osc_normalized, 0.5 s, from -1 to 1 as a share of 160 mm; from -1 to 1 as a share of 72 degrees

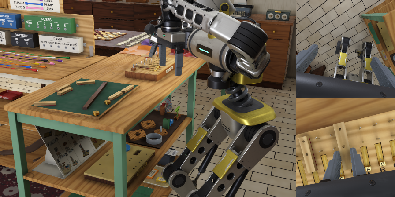R 31 -716 856, 24 -24 -94, -71 -70 0, 21. L 333 161 1040, 0 0 -100, 0 -100 0, 110. Base. Camera 845 1227 1371, -35 -87 -35, -93 38 1

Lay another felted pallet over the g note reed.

[-0.028, -0.017, -0.037, 0.000, 0.000, 0.000, 1.00, 0.000, 0.000, 0.000, 0.000, 0.000, 0.000, -1.00, 0.000, 0.000, 0.000]
